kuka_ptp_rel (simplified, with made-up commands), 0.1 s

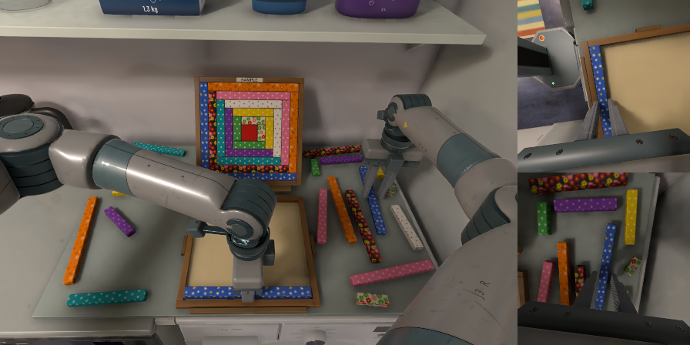R joints 82 56 -87 62 -92 84 9, 677 -576 889, 0 0 -100, -6 -100 0, 33. L joints 86 -16 -97 92 86 -84 -162, 404 -238 893, -1 0 -100, 100 0 -1, 21. Torso joints 708. Base. Camera 129 -243 1492, 72 -2 -70, -1 -100 2

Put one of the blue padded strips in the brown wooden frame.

R: PTP_REL {A1 -0.07, A2 -0.17, A3 0.01, A4 -0.27, A5 0.10, A6 0.03, A7 -0.08}
R: GRIP(10.0)
L: PTP_REL {A1 -0.10, A2 0.02, A3 -0.03, A4 0.04, A5 0.01, A6 0.05, A7 0.02}
L: GRIP(35.7)
